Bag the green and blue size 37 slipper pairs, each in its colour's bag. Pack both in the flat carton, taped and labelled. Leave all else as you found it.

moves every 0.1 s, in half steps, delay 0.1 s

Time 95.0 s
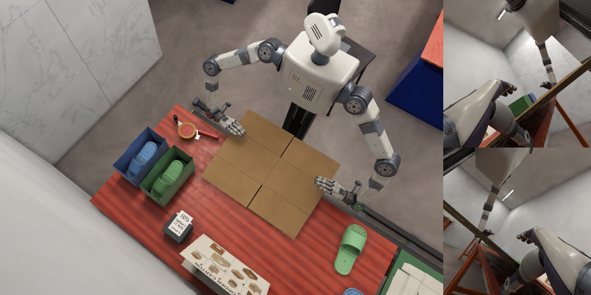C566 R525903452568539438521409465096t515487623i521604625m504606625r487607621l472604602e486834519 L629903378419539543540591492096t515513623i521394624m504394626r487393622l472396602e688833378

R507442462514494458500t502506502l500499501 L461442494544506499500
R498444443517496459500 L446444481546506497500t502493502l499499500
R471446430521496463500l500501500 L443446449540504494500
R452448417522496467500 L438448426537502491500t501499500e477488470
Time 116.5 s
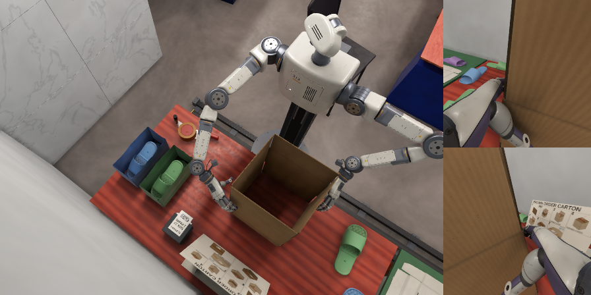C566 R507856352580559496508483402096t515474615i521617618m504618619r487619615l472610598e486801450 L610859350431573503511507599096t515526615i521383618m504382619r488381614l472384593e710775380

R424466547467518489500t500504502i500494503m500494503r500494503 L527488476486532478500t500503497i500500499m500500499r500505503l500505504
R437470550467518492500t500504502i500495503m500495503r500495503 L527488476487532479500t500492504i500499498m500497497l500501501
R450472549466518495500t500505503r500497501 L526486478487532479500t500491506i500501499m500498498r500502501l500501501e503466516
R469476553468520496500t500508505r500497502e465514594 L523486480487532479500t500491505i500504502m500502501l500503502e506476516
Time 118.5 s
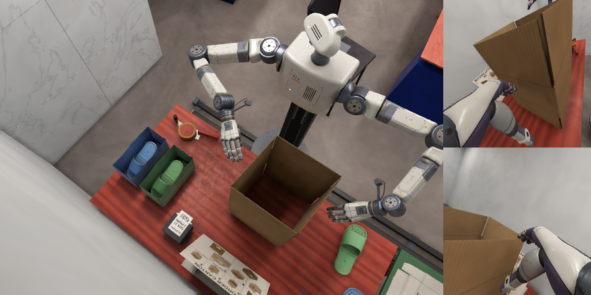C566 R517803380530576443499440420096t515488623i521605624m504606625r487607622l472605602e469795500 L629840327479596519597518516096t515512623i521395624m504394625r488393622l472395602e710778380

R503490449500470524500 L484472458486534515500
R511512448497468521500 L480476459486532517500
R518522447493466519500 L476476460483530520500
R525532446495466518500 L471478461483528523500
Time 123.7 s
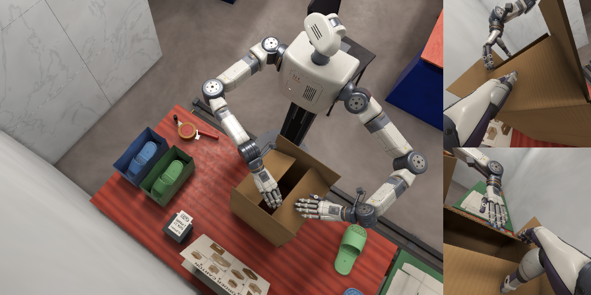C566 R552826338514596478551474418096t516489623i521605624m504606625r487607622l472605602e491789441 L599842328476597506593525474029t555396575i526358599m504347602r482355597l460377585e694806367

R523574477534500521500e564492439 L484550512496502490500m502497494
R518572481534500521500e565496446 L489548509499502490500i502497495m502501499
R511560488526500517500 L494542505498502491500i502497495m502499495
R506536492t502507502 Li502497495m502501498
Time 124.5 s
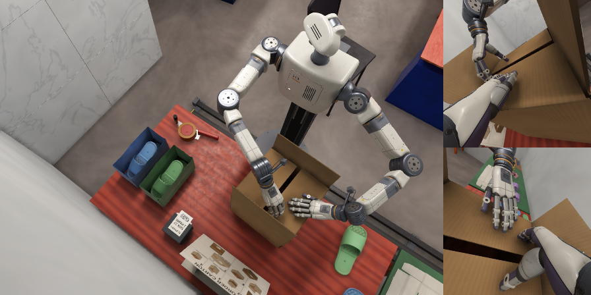C566 R554838336501600498553498415096t518490624i521605624m504606625r487607622l472605602e505787430 L597849329481598505594520473031t555396575i527357598m506344597r482355597l460377585e692809367

Rt499504501m500500501 Lm499500502
Rt499504501 Li500499497m499503504
Rt499504501 L502504496i500499497m500502503
Rt498504501m501502500 Li500498496
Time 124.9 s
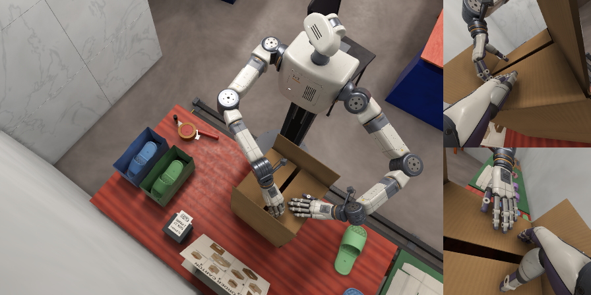C566 R555838336501600498553498415096t517490624i521605624m503606626r487607622l472605602e505787430 L597849329481598505594520473030t555396575i527357598m504346600r482355597l460377585e692809366

Rt498503501 Li500498495m500501502
Li500497494
Rt498503501 L500502497i501497494
L507500496i500500501m499503504
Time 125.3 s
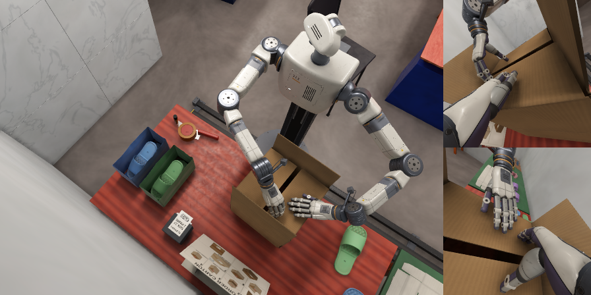C566 R555838336501600498553498415096t516489623i521605624m504607625r487607622l472605602e505787430 L597850329481598505594520473032t555396575i527354592m505345600r482355597l460377585e692809367

Rt498503500 L540488481501502502500i500502504
L576476466503504503500
Rt498502500 L601468454502506506500
Rm501499500 L607466455504508507500m500500499
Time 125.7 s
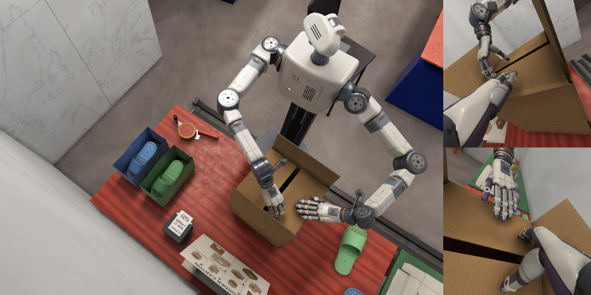C566 R555838336501600498553498415096t515489623i521605624m504607625r487607622l472605602e505787430 L609846324479598506593522471030t555396575i527356596m504348603r482355597l460377585e697804369

Rt499502501 L604466455504508507500
Rt499502501m501499501 L601468460501508507500m501499498
L597466477494510511500
Rm501499501 L588464498485514516500
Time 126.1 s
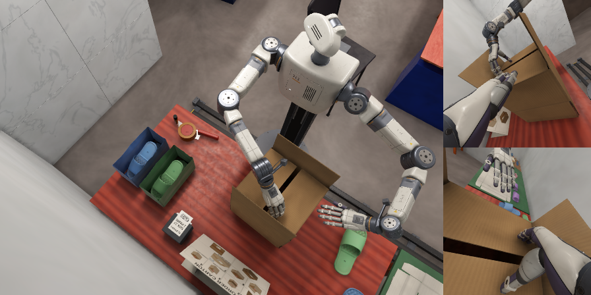C566 R555838336501600498553498415096t515488623i521605624m504607625r487607622l472605602e505787430 L629839317473596507589528465030t555396575i527356596m504347602r482355597l460377585e702798372

L568466520476516521500
L551468535472516522500
Rt499502500m501499500 L538472541470516521500
L535474541470516521500
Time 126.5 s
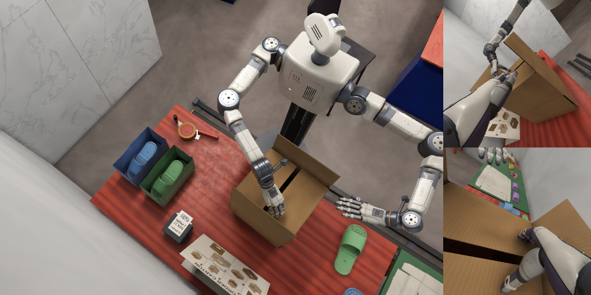C566 R555838336501600498553498415096t515488623i521605624m504607625r487607622l472605602e505787430 L641832322460591494580532450030t555396575i527356596m505347602r482355597l460377585e710776380

L535476541470516523500
L537476539470516523500
Rm500497500 L531476545470516523500
L516478549472516522500
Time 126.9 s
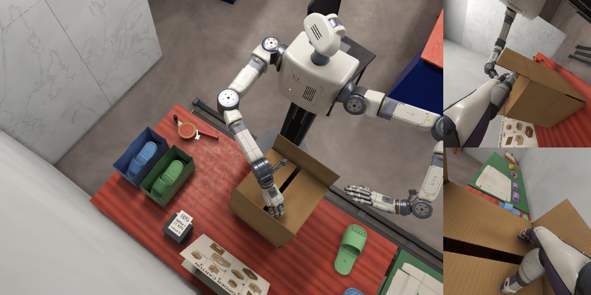C566 R555838336501600498553498415096t515488623i521605624m504607625r487607622l472605602e505787430 L647826330445581481570532436030t555396575i527356596m505347602r482355597l460377585e713762390

Rm500497501 L482484555476512518500
Rt500504500 L449490557481510514500
L427492559484506512500
Rt501505501 L422494557485506510500
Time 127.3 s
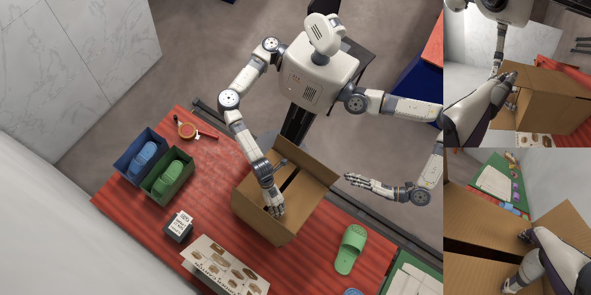C566 R555838336501600498553498415096t515489622i521605624m504607625r487607622l472605602e505787430 L639823342435571473562529427030t555396575i527356596m505347602r482355597l460377585e715757397

Rt500502502i500501500 L422494557485504510500
Rt500509503i500496501m500495501 L425496554485504510500
Rt500520504i500490503m500492501 L424496550484504512500
Rt501525504i500486504m500491501 L421496537484504512500
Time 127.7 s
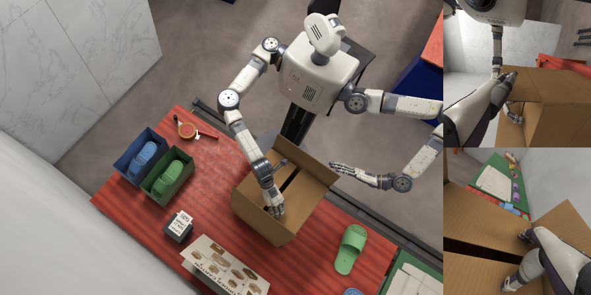C566 R555838336501600498553498415096t515492624i521602625m504606625r487607622l472605602e505787430 L624822352430563468558524422030t555396575i527356596m505347602r482355597l460377585e717757400

Rt501516503i500494502m500494501 L425500496484504509500
Rt501505501i500501500m500498500 L434506454490502504500
Rt501496500i500504499m500501500 L444520432503496492500
Rt500493499i500506498m500502500 L453530434518490481500r500499499e476562433
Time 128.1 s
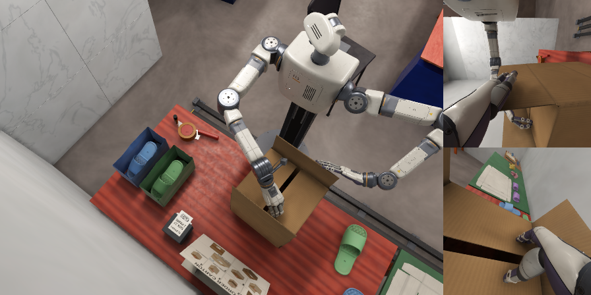C566 R555838336501600498553498415082t515502626i521597627m504601625r487607622l472605602e505787430 L610823348428560464557520420030t555396575i527356596m505347602r482353595l460377585e715765390

Rt500492498i500505498m500503500 L465538451526486475500
Rt501492498i500505499m501503500 L477540467529486475500r500503504
Rt501493498 L486544481530484474500m500501501r500505506l501501501
Rt501494499i500505499 L491548487530484474500r501506508
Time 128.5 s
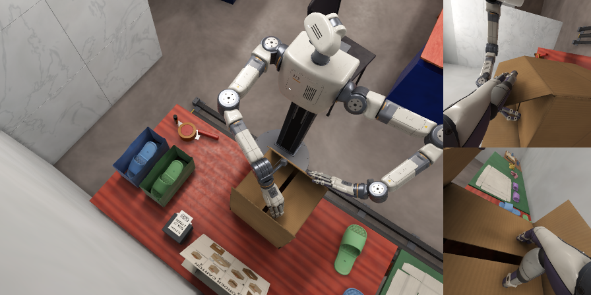C566 R555838336501600498553498415093t515495625i521602625m504605625r487607622l472605602e505787430 L605829341441576473566526429031t555396575i527356596m505345600r481349590l457376583e710776381

Rt500495499i500503499m500501500 L495552488530484474500m499501502r501507509
Rt500496499 L498554491531486475500r501506508l504502503
L502558499531486475500r501507509
L505562506533486477500m498504505r501508510l505502503
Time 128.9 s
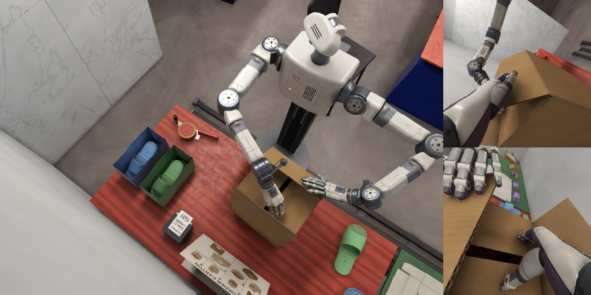C566 R555838336501600499553498415096t516490624i521603625m504606625r487607622l472605602e505787430 L604838340455588486576530442031t555396575i527356596m506344599r482351592l455377584e707788376

Rt499499500 L506562510533486480500m498505506r501509510l506502503
L508560512534486481500m499503504r501510509l506501502
L509562513535488480500m500503504r501509508l502500500
L508560512533488480500m501503504r501508507l499499499
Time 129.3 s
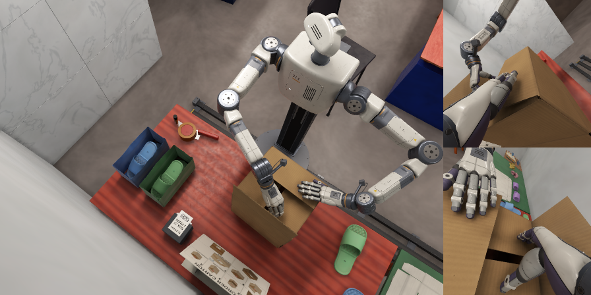C566 R555839336501600499553498415096t516489623i521603625m504606625r487607622l472605602e505787430 L605850343466594504584533457030t555396575i527356596m503346602r482358599l463378587e705796374

L507540508521492484500m501505505r501505506
L505520503509498492500m501506506l498499499
Rt500499500i500502499m500501500 Lm501506505r501505506
L505512503i500501501m501504504r501507507
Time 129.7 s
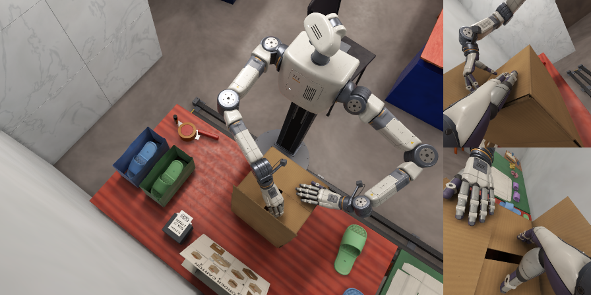C566 R555839336501600499553498415096t515489623i521603625m504606625r487607622l472605602e505787430 L606853344469594512587534463031t555396575i527356596m504346601r482356598l460377585e703799374

Lr501506506
R492480499500506500500
R477438507500514500500 Lm501504504
R465400515500524500500t500511501i500491500m500488500r500488500l501492504 Li500501502m501504505r501506506
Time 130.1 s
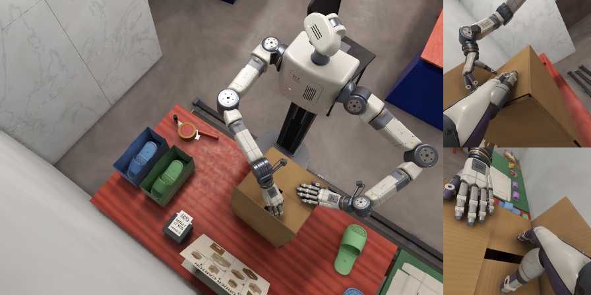C566 R553834337501600499549498413096t515488623i521601626m504607625r487607622l472605602e503784431 L606854344468594512587534464031t555396575i527356596m504346600r483356598l460377585e703799374

R465388517498528501500e474424525
R472394514497534500500t499514501m500489500r500489500e481424524 Li500502502m501505505
R481408509494538500500t499505500i501499499m500495500l500498501e488426523 Li500501501m501505505
R490420506493540498500t500505500i501497500m500495500r500496500e496434520 Li500501501
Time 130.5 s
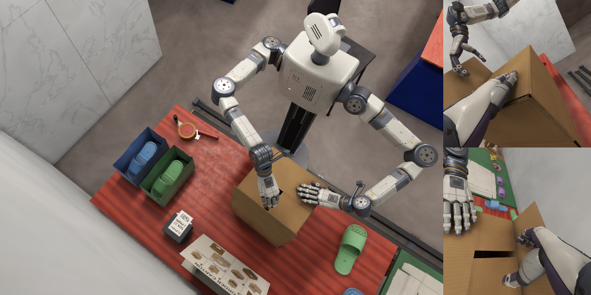C566 R547813340501600496529496404076t515502624i521592626m504594625r487594622l473597606e499770436 L606853344468594512587534464030t555396575i527356597m504346601r483356598l460377585e703799374

R493428504493540498500t500502500i501500500m500500499r500496500l500495502e503438516 Li500501501m501505506r500505506
R491434502493542498500t500511501i500496501m500498500
R490440498494542500500t500501500i500501500 Lr500505505
R484454488493542501500t500509500i499495500m500496500 Li500502501r500505505
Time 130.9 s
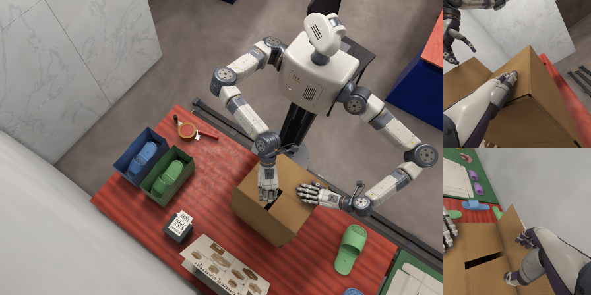C566 R545800340500600491501491400067t515508625i521590626m504591625r487591622l473592608e500758439 L606853344468594512587534464030t555396575i527356596m504346601r483356599l460377585e703799374

R476474473493540501500t501515499i499491500m500494500
R465496459493540501500t500497500i500499500m500499500 Li500502502r500504504
R458508449493542501500l500498501 Li500502503m502506506
R461526449494538502500e536504471
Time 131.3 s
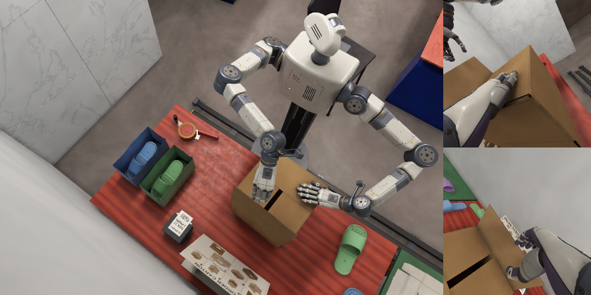C566 R538797332496599486470485406066t515508625i521588626m504589625r487590622l472591608e505756436 L606853344468594512587534464030t555396575i527357597m504346601r482356598l460377585e703799374

R471548461496530501500e527514474 Lr500503504
R487562482502518499500l500501500e517522477 Li500501502
R507564508510508496500
R526546530518502493500 Lm501506507r500503503
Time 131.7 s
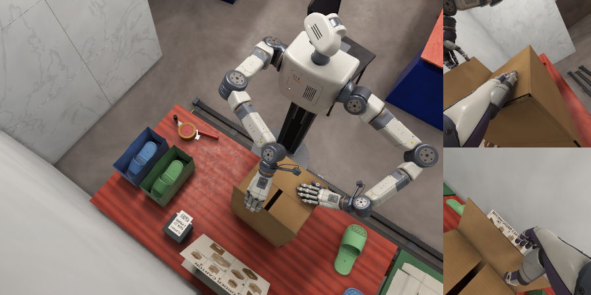C566 R536807330495599488459487410069t515505625i521589626m504589625r487590622l472592608e509759432 L606854344468594513587534464030t555396575i527356597m505346601r483355598l460377585e703799374

R542522548522500492500 Li499503503r500504504
R551510562519500491500 Li499504504
R555514566e491482514 Li499504503m501507507r500503503
R557530565i500497500e489486512 Li499501500
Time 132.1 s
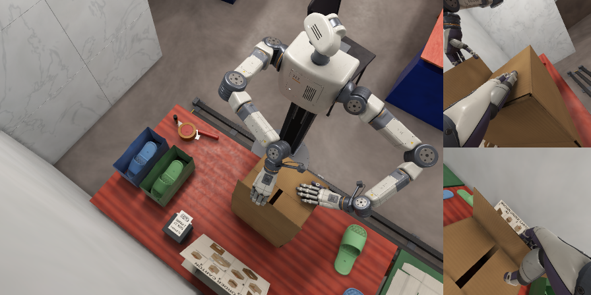C566 R545811341500600499459499409072t515505625i521594625m504590625r487590622l472592608e508758433 L606853344468594513586534463030t555396575i528357597m505347602r484356599l460377585e703799374

R553546560i500494500e491496508 Lm500506507
R546558553i500493500e493510501 Lr498502502
R541570547i500492500m500498500e495518497 Lm499506507r498502502
R532576536e499522493 Li499500501
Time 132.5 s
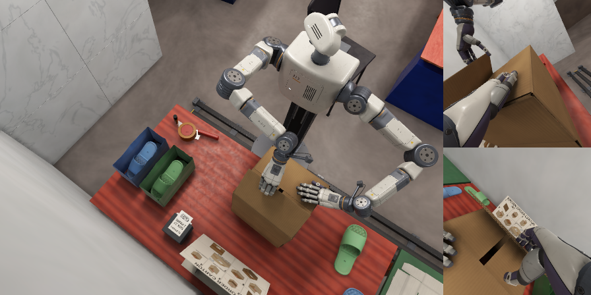C566 R554820352500600499459499409071t515505625i521592625m504590625r487590622l472592608e506758434 L606854345468594513586534463030t555396575i527357596m506346602r484356598l460377585e703799374

R525582529i500493500 Lm498507507r497502502
R517580520 Li499501502
R512578514i500495501
R505562506i500497501
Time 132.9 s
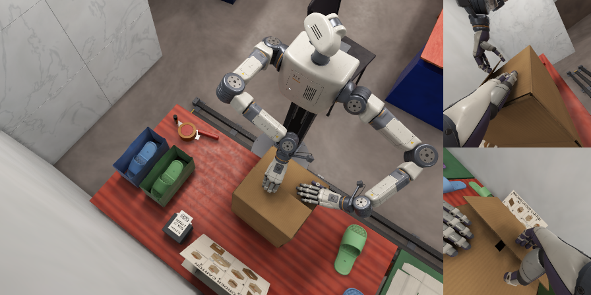C566 R558836357500600499459499409069t515505625i521587625m504590625r487590622l472592608e506765432 L606854345468594513586534463030t555396575i526356597m505346602r482356598l460377585e703799374

R503536503 Lm499507507r498501502
Rm500498500
Ri501500500m500497500 Lm499507507
Ri501501500 Li501502502r499501501
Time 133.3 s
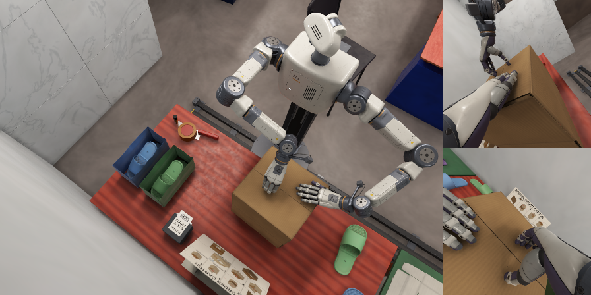C566 R558838357500600499459499409067t515506625i521586626m504590625r487590622l472592608e506767431 L606854345468594513586534463030t555396575i526356597m505346601r481355598l460377585e703799374

R497504497t500498500i501502500 L503504500
R498476494e501482504 L506476498r500502501
R495444491t500498499i500502500m501498501e501464510 L509444495r500501500
R492420488i500502500e499456514 L512418492i500500499m499506506
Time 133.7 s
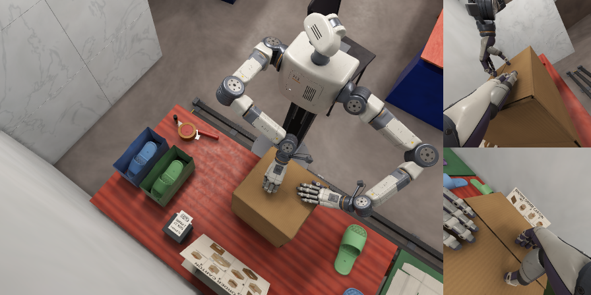C566 R558833357500600500459500409069t515504625i521588626m504588625r487590622l472592608e506763432 L606849344470595513587533463027t555396575i527358598m504350606r481358601l460377585e704797374

R493416492i500502500m500500501e499460514 L512410495i500499499m499502503r500499497
R495418494e502460514 L510410494m500499499r500498497
R492418494 L508410491i500499499m501495495r500498496
R480424499500502500500t500501501m500501500 L501410480m501495494r500497495
